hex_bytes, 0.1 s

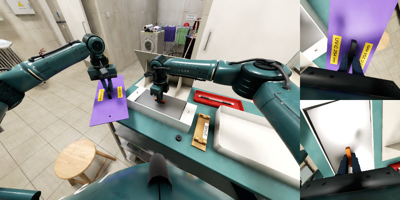R 56 375 417, 8 100 5, 50 -8 86, 11. L -208 303 417, 0 100 1, -96 0 -26, 14. Base. Camera 466, 0 67 74, 100 0 0

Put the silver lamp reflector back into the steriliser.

7F480983E8328197FFFFF800800800800800800FFB800800800
